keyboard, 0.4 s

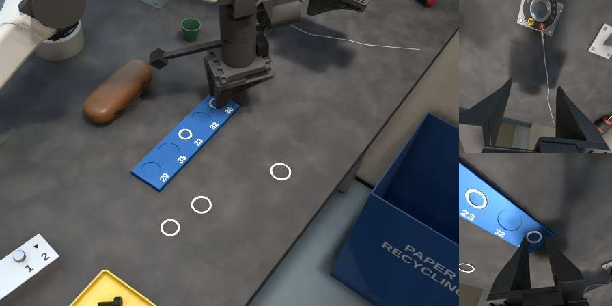R 33 724 681, 11 99 7, -33 -3 94, 29. L 220 638 868, -5 100 2, 49 0 87, 75. Camera 747, 6 79 61, 100 -8 0

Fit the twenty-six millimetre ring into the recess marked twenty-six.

R> a1 r1 w1 z7
